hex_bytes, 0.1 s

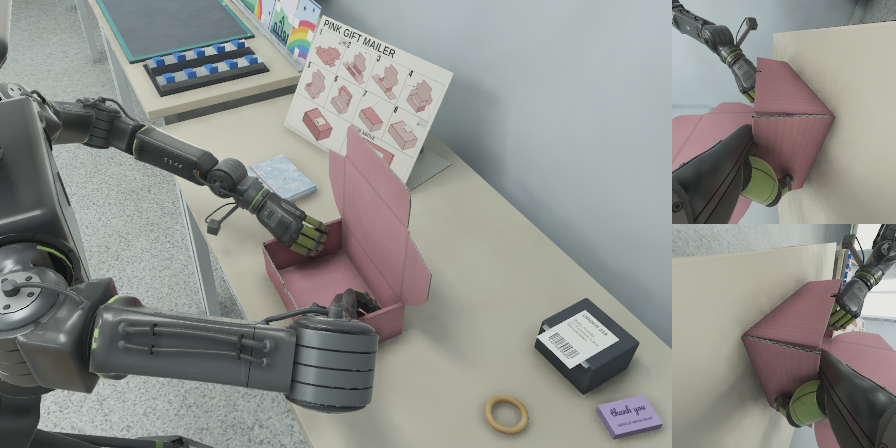R 56 898 724, 71 66 22, -42 14 90, 4, tips 14 36 123, 21 56 123, 5 55 125, -12 54 120, -27 53 108. L -49 894 947, 70 67 23, -41 12 90, 7, tips 12 -35 122, 21 -59 124, 4 -56 126, -12 -58 121, -28 -60 109. Base. Camera 1733, 0 66 75, 100 1 0

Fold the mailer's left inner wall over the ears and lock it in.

800800800800800800FFF80080080080080080080080080080080080080080080080B80580C7F1809819FEA7FF80C8088008008007F87F4800800800800800800800800800800
